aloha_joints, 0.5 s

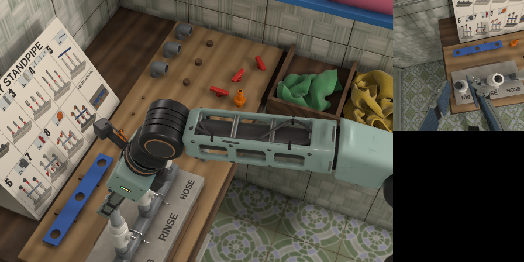R joints -27 10 0 85 -4 59 8, 542 247 302, 40 14 -90, 35 -94 1, 38. Torso joints 211. Base. Camera 83 552 1156, 40 -48 -78, -77 -64 0
[-0.477, 0.179, 0.004, 1.486, -0.072, 1.038, 0.139, 0.28, 0.211, 0.000, 0.000, 0.000]

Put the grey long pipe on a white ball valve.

[-0.402, 0.119, -0.040, 1.432, -0.053, 1.150, 0.106, 0.28, 0.211, 0.000, 0.000, 0.000]
